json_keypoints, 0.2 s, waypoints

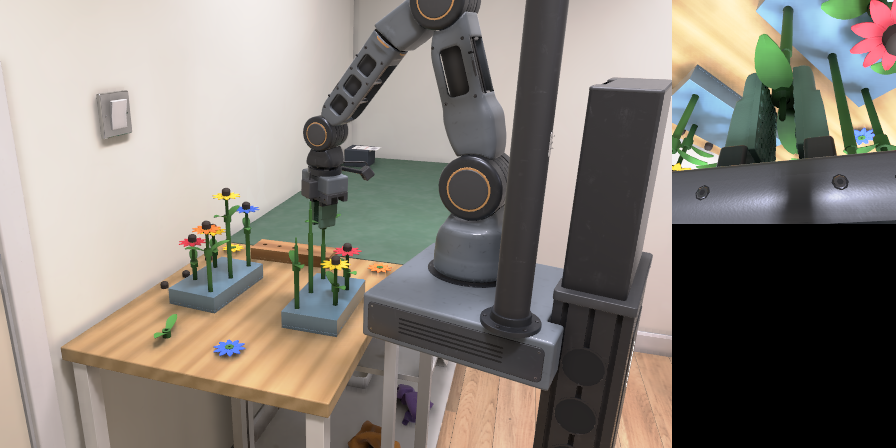R 389 -1 172, 4 -2 -100, -93 37 -4, 16. Base. Camera -246 964 544, 50 -81 -31, -85 -53 1
{"arm": {"points": [384.0, 0.7, 292.4, 405.3, -7.8, 173.3, 372.3, 5.3, 171.7]}, "base": [0.0, 0.0, 0.000]}

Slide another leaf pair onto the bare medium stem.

{"arm": {"points": [389.8, -1.0, 277.4, 406.4, -8.4, 157.5, 373.7, 4.5, 157.4]}, "base": [0.0, 0.0, 0.001]}
